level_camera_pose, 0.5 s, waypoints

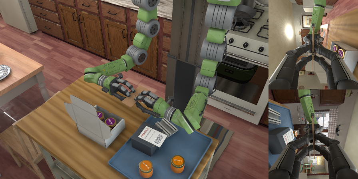R -53 769 832, 80 0 -60, -2 -100 -1, 0, tips 18 -6 146, 18 7 147, -18 8 146, -18 -5 146. L -11 770 800, -80 0 60, 0 100 0, 0, tips 19 7 147, 18 -8 146, -18 -8 146, -18 7 146. Base. Camera 1004, -3 67 75, 100 4 0
R487692458580500440498400499000t500500500i500500500m500500500r500500500 L497693450420500560500600500000t500500500i500500500m500500500r500500500 B500500500

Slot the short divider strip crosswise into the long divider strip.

Rt500514493i500479489m500482491r500519489 L497693450420500560500600500016t500509500i500491500m500491500r500509500
